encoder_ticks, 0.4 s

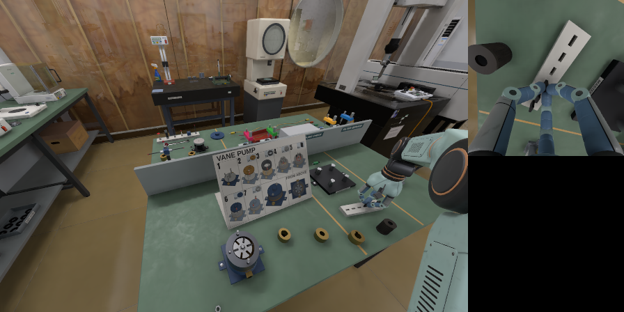R joints 38 29 82 8 61 -50, 428 -342 41, 0 0 -100, 99 15 0, 3, tips 0 -10 147, 6 6 144, -8 6 146. Torso joints 158. Base. Camera 68 207 571, 79 -3 -62, -3 -100 0
2486,2373,2978,2139,2745,1477,3,0,-10,147,6,6,144,-8,6,146,158,0,0,2048

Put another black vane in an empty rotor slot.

2486,2368,2974,2138,2753,1477,0,0,-2,143,6,1,143,-2,0,142,158,0,0,2048
